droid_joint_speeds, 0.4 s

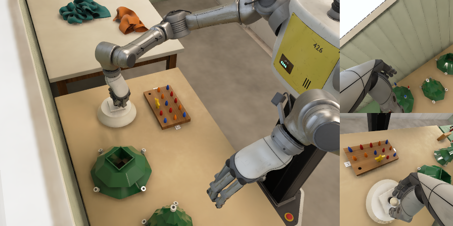R joints 42 47 -36 88 70 -95 -79, 649 -371 105, 20 -43 -88, -35 81 -47, 31, tips 15 27 134, 26 74 136, 6 74 135, -11 44 71. L joints 76 87 -52 113 -98 77 -133, 563 300 441, 0 0 -100, -100 0 0, 104, tips 9 10 133, 25 -112 135, 6 -113 135, -11 -113 131. Torso joints 801. Base. Camera 875 543 1059, -31 -59 -75, -91 41 6

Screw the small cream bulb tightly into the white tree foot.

[0.07, 0.17, -0.27, 0.13, 0.14, -0.09, -1.73, 0.70, 0.000, 0.000, 0.000, 0.000, 0.000, 0.000, 0.000, 0.000, 0.000, 0.000, 0.000, 0.000, 0.00, 0.00, 0.00, 0.00, 0.00, 0.00, 0.00, 0.00, 0.000, 0.000, 0.000, 0.000, 0.000, 0.000, 0.000, 0.000, 0.000, 0.000, 0.000, 0.000, 0.000, 0.000, 0.000, 0.000]
